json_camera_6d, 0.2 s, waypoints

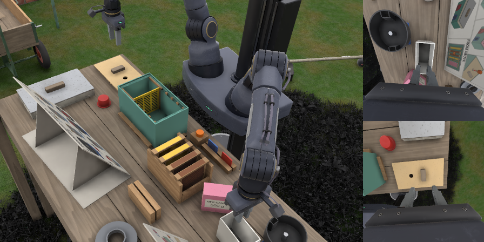R -280 -346 1555, -4 71 71, -61 -58 54, 45. L 165 258 1004, -4 70 71, -86 34 -39, 16. Base. Camera 1049, 4 -71 -71
{"right": {"position": [-0.280, -0.346, 1.555], "rotation": [-0.793, 0.407, -0.453, -0.608, -0.579, 0.543], "gripper": 0.045}, "left": {"position": [0.165, 0.258, 1.004], "rotation": [0.511, 0.629, -0.585, -0.858, 0.338, -0.386], "gripper": 0.016}, "base": [0.000, 0.000, 0.000]}

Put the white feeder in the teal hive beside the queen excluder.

{"right": {"position": [-0.280, -0.346, 1.555], "rotation": [-0.793, 0.408, -0.453, -0.608, -0.579, 0.544], "gripper": 0.045}, "left": {"position": [0.169, 0.275, 1.010], "rotation": [0.531, 0.619, -0.579, -0.846, 0.352, -0.400], "gripper": 0.016}, "base": [0.000, 0.000, 0.000]}
